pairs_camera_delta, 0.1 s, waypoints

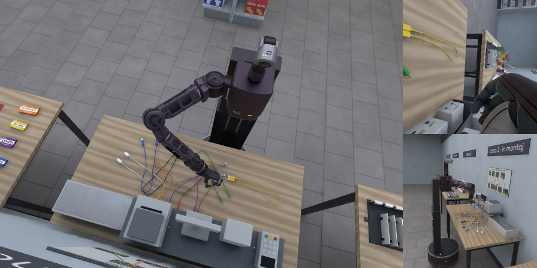R 63 267 1200, 8 93 35, 98 -14 14, 15, tips 14 20 91, 14 59 92, 6 37 62, -8 34 55, -18 33 50. Base. Camera 2210, 6 -43 -90

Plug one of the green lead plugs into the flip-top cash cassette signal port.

position x=+81 y=+20 z=+39 rotation rx=-0.4 ry=-3.7 rz=-8.4 grip=+1 thumb thumb_x=+1 thumb_y=+0 thumb_z=+0 index index_x=+0 index_y=+0 index_z=+0 middle middle_x=+0 middle_y=+0 middle_z=+0 ring ring_x=+0 ring_y=+0 ring_z=+0 little little_x=+1 little_y=+0 little_z=-1 | base forward=+1 left=+0 turn_left=+0.0
